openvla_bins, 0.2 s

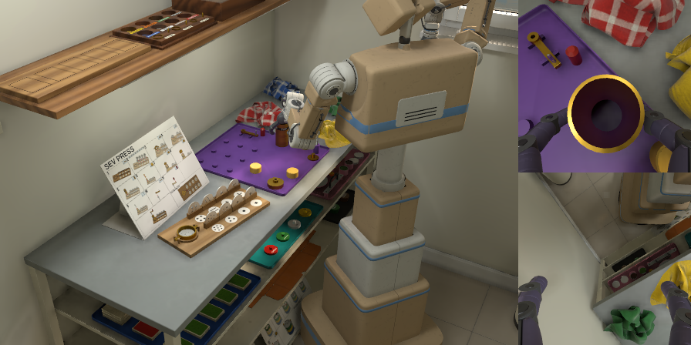R 707 -441 2503, 0 85 53, -92 21 -33, 126, tips 0 -74 146, 0 74 147. L 101 -183 2575, -17 45 87, 94 -18 28, 68, tips 0 42 146, 0 -42 146. Base. Camera 1285, 0 -85 -53

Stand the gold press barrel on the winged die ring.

128 128 128 128 128 128 255 128 128 128 128 128 128 129 127 129 128 128 128 116 128 126 128 128 130 128 128 128 128
